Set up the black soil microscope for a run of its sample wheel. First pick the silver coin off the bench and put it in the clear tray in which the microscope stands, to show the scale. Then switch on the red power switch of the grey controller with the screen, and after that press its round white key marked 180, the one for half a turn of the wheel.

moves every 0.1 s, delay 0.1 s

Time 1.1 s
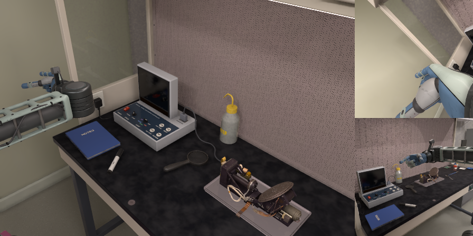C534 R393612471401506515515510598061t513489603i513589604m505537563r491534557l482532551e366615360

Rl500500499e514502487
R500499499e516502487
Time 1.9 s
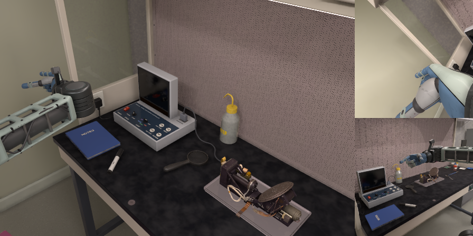C534 R393612471401506514515510598061t513489603i513589604m505537562r491534556l482532550e379618351

Re521505488
Re522506488
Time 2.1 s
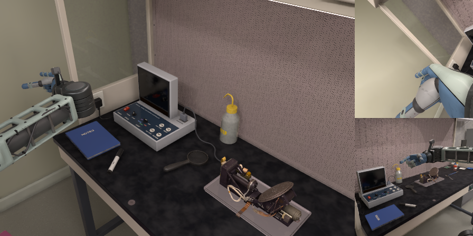C534 R393613471401506514515510598061t513489603i513589604m505537562r491534556l482532550e386619347

Re523507489
R500499499e525507489
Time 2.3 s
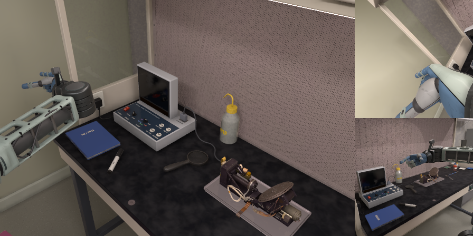C534 R393613471401506514515510598061t513489603i513589604m505537562r491534556l482532550e388620345

Re526508490
Re526509490
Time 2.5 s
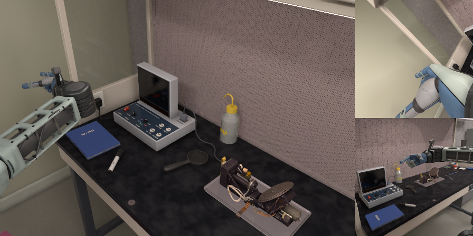C534 R393613471401506514515510598061t513489603i513589604m505537562r491534556l482532550e393621343

Re527509491
Re527510492
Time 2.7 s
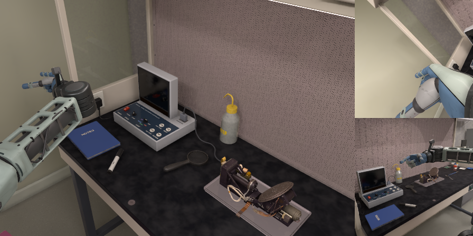C534 R394613471401507514515510598061t513489603i513589604m505537562r491534556l482532550e402624340

Re528510493
R499500500e528511494
